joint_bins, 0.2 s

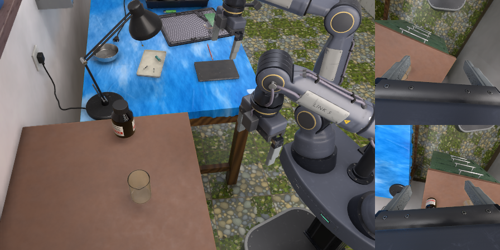R joints 75 -11 25 77 -2 93 -50, 267 -498 335, 13 0 -99, 2 100 0, 110. L joints -49 47 -5 35 -12 113 42, 438 -85 359, 0 0 -100, 0 100 0, 110. Torso joints 581. Camera 846 293 999, -33 -59 -74, -88 47 2

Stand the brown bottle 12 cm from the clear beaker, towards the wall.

121 145 141 126 121 108 148 255 128 128 128 128 128 128 128 255 128
